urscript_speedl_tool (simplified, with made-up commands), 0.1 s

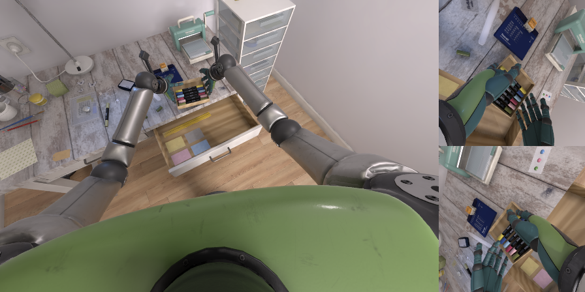R -126 546 566, -92 38 -1, 30 76 58, 38, tips 60 93 84, 33 137 104, 6 155 100, -23 147 95, -49 123 83. L -165 547 555, 78 38 50, 57 -76 -32, 17, tips 68 -87 87, 26 -80 122, 5 -159 95, -23 -150 91, -50 -125 80. Camera 1427, 0 92 39, 100 0 0

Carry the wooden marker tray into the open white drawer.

right: speedl(in_tool([-0.023, -0.006, -0.024, 0.00, 0.00, 0.00]), a=5)
right: rq_move(162)
right: set_thumb([0.000, 0.000, 0.000])
right: set_index([0.000, -0.011, 0.004])
right: set_middle([0.000, 0.000, 0.000])
right: set_ring([0.000, 0.000, 0.000])
right: set_little([0.000, 0.000, 0.000])
left: speedl(in_tool([-0.017, 0.022, 0.009, 0.00, 0.00, 0.00]), a=5)
left: rq_move(225)
left: set_thumb([0.000, 0.000, 0.000])
left: set_index([0.000, 0.036, -0.008])
left: set_middle([0.000, 0.000, 0.000])
left: set_ring([0.000, 0.000, 0.000])
left: set_little([0.000, 0.000, 0.000])
